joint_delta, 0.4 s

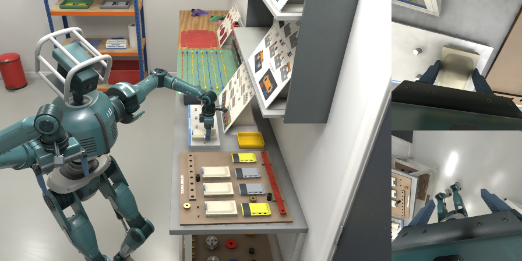R joints 150 58 -111 100 -53 115 -118, 349 -305 402, 0 1 -100, -30 -95 -1, 110. L joints 103 110 -110 107 -96 84 35, 261 558 50, 0 0 -100, 61 -79 0, 72. Torso joints 394. Base. Camera 1092 -704 1094, -48 67 -56, 81 59 1

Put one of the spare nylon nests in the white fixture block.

L494497489496498483500490 B500500500
